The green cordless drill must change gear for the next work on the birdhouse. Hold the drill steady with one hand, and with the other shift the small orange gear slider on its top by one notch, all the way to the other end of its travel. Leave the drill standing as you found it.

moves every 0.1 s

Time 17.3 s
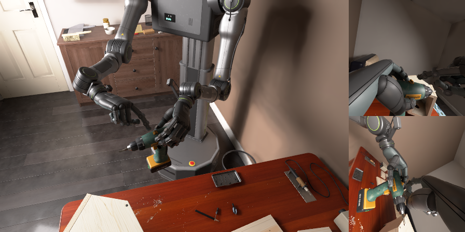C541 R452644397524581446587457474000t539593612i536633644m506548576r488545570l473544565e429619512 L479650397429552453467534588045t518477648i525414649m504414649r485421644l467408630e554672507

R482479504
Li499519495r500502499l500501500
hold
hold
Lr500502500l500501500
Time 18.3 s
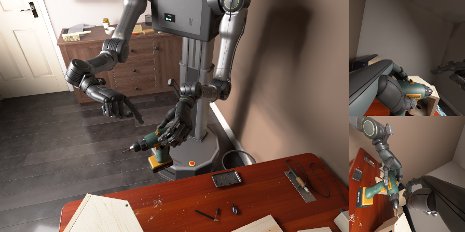C541 R447638399524581446587458474000t539593612i535631644m506548576r488545570l473544565e425619512 L481650398430552451464534587045t518477648i524414649m504414649r485421644l467410630e555672509

R477472545 L550505513498482501500r501502500l500501500
R474475556 L560508514498478500500
R473479561 L565509515498476500500
R476485557 L567510514498474500500r500499500l500501500
R480490548 L567510514498474500500
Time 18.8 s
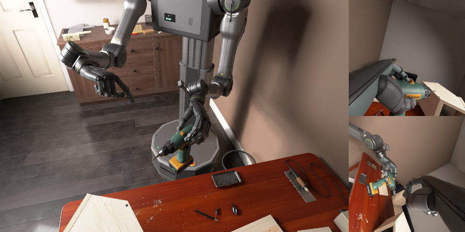C541 R438629417523581446587458474000t539593612i535631644m506548576r488545570l473544565e418631523 L503654401445550433443536574045t518477648i524414649m504414649r486421644l467411630e560675521

R487494532 L567511514499474500500
R493496519 L567511514499474500500r500502499l500502500
R497498509 L568512513499474500500
L568512513498473500500
L568512513498473500500r500502500l500502500
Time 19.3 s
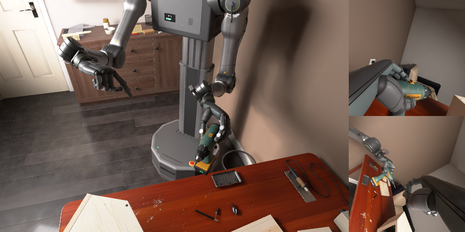C541 R435628424524581446587458474000t539593612i535631644m506548576r488545570l473544565e415635527 L532660405472549417420536548045t518477648i524414649m504414649r485421644l467413630e567676530

L567512513498473499500
L567512513499474499500
L567512512499474499500t505461488r500499500l500502500
L567513512499474499500
L567513512499474499500
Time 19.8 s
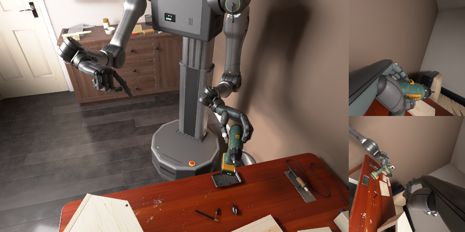C541 R435628425524581446587458474000t539593612i535631644m506548576r488545570l473544565e415634527 L555665408498548412410537523045t517477648i524414649m504414649r485421644l467416630e575676532

L566514512499474499500r500502500l501502500
L566514512499473499500
L566516511499473499500
L566516511499474498500t507461488r500499500
L565518511499474498500
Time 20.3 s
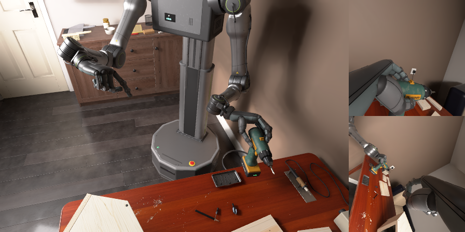C541 R435628425524581446587458474000t539593612i535631644m506548576r488545570l473544565e415634527 L584673412529547417408537489045t517477648i524414649m504414649r485421645l468418630e586674527

L563519511499475498500
L557520510499478498500r500501500
L550521508499481498500
L536523507500486498500
L524524505500490498500
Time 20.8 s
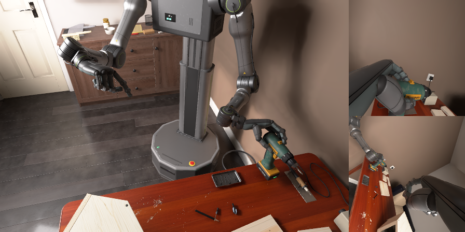C541 R435628424524581446587458474000t539593612i535631644m506548576r488545570l473544565e415634527 L604682415549545426414539467045t517477648i524414649m504414649r485421645l468418630e596671520

L512523504500495498500
L505519503
L501515503m502515495r500499500
L500511503
hold
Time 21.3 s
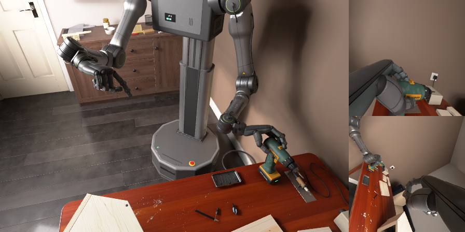C541 R435628425524581446587458474000t539593612i535631644m506548576r488545570l473544565e415634527 L606690416552545427416540464045t517477648i524414649m505414649r485420645l468418630e594671519

L499502502r500501499
L499500502
Lr500502499
Lr500503499
hold
hold
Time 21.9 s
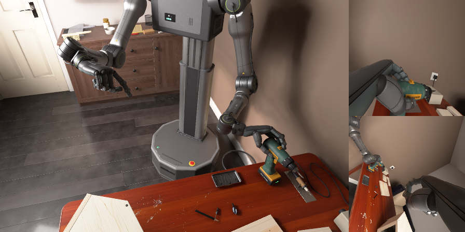C541 R435628425524581446587458474000t539593612i535631644m506548576r488545570l473544565e415634527 L606691416552545427416540464045t518477648i525414649m505414649r485422644l468418630e594671519

Lr500501500
L501500501t503477495i499511498m500508498
Lt500498500i500501500m500501500r501500500
L501501501t500501500i500499500m500499500r500499500l500499500
L500500501
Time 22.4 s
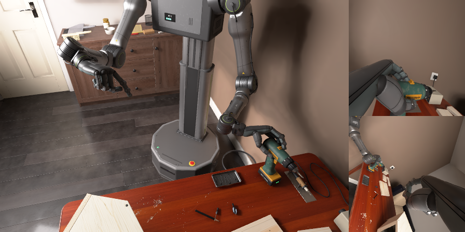C541 R435628425524581446587458474000t539593612i535631644m506548576r488545570l473544565e415634527 L606691416552544427416540464048t518479648i525414649m505414649r485422644l468418630e594671519

Lt500499500i500499500m500499500r500498500l500498500
Lt500499500i500499500m500499500r500498500l500498500
Lt500503500i500495500m500496500r500495500l500495500
Lt500506499i500491500m500492500r500488501l500489500
L498497504t499509499i500489500m500490500r500485501l500486500
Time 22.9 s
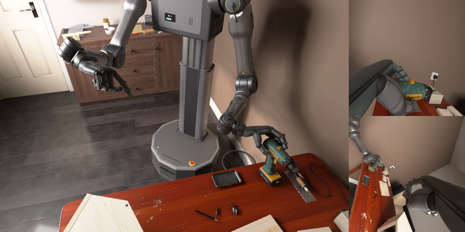C541 R435628425524581446587458474000t539593612i535631644m506548576r488545570l473544565e415634527 L606691416552545427416540464060t518484648i525406649m505407649r485412644l468408630e594671519

L496494507499500499500t500508500i500490500m500489500r500484501l500488500
L490488515t500508500i500490500m500489500r500486500l500489500
L483481524t500508500i500490500m500489500r500488500l500492499
L477475533t500509500i500489500m500489500r500489500l500492498
L475470537t500510500i500489500m500489500r500489500l500490496
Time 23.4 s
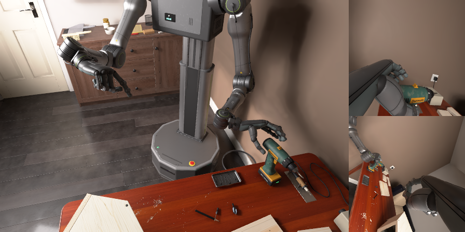C541 R435628425524581446587458474000t539593612i535631644m506548576r488545570l473544565e415634527 L602687421552544427416541464088t518496648i525390649m505391649r485392645l467393629e592672525

L474466539t500511500i500491500m500489500r500489500l500489495
L474463537t500511500i500494501m500490500r500489500l499489495
L477463535t500510499i500495500m500492500r500491500l500493497
L480466530i500495499r500494500l500496498
L485473523l500498499
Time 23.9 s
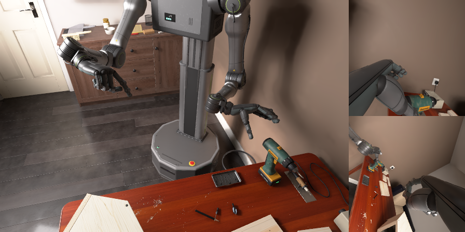C541 R435628425524581446587458474000t539593612i535631644m506548576r488545570l473544565e415634527 L592673435552544427416540464114t518513647i525377649m505376650r485375645l467379623e583675537

L491482515
hold
hold
hold
L500499501500500500500
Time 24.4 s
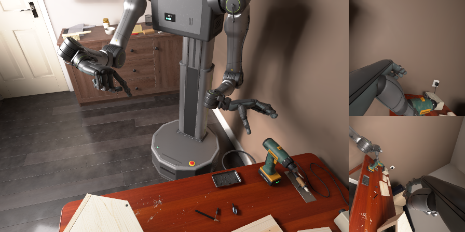C541 R435628425524581446587458474000t539593612i535631644m506548576r488545570l473544565e415634527 L590670438553544427416541464114t518513647i525376648m505376650r485375645l467377622e580675540

hold
hold
hold
hold
hold
